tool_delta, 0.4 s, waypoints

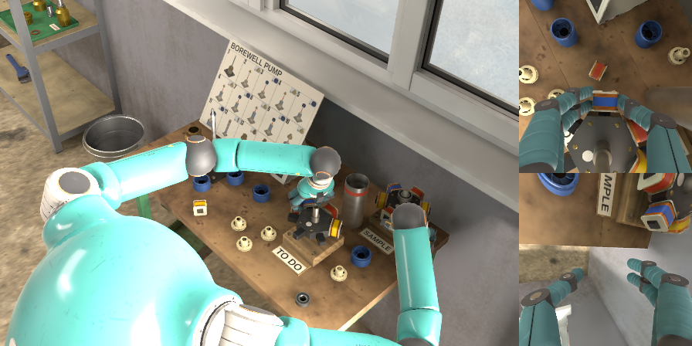R 387 1113 923, 31 89 33, 53 -45 72, 62, tips 0 -40 145, 12 39 147, -12 39 147. L 134 1110 1096, -8 93 36, 98 0 21, 30, tips 0 23 145, 12 -24 146, -12 -24 146. Base. Camera 1960, 0 67 74, 100 0 0

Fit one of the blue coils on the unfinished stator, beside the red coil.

R500500500500500500501t500500500i500501500m500500500 L511501505499496508508t500504500i500496500m500495500 B500500500
